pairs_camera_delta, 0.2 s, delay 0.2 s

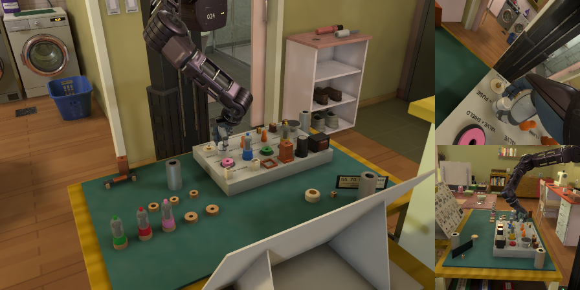R 14 -1 1138, 5 87 49, -42 -43 80, 25, tips 13 20 104, 20 58 105, 6 58 105, -8 35 53, -19 33 47. Base. Camera 640, -4 -87 -49

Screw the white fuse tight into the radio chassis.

position x=+0 y=+0 z=+0 rotation rx=-2.1 ry=-41.7 rz=-22.7 grip=+1 thumb thumb_x=+0 thumb_y=+1 thumb_z=+0 index index_x=+0 index_y=-1 index_z=+0 middle middle_x=+0 middle_y=+1 middle_z=+0 ring ring_x=+0 ring_y=-1 ring_z=+1 little little_x=+1 little_y=-1 little_z=+3 | base forward=+0 left=+0 turn_left=+0.0
